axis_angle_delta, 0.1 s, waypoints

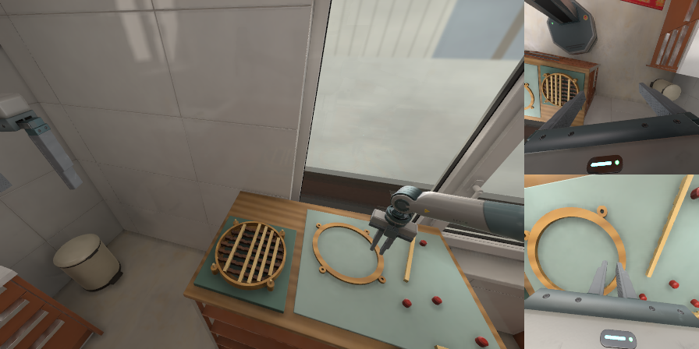R 537 -479 74, 0 0 -100, -61 -79 0, 21. L 474 425 500, 0 0 -100, 0 100 0, 128. Base. Camera 142 -6 742, 80 -6 -59, -7 -100 0

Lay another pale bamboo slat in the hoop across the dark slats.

right position: -0.8 -9.5 -0.4; rotation: -0.77 -0.43 -0.47 0.3
left position: 0.0 0.0 0.0
base: 0.0 0.0 0.0
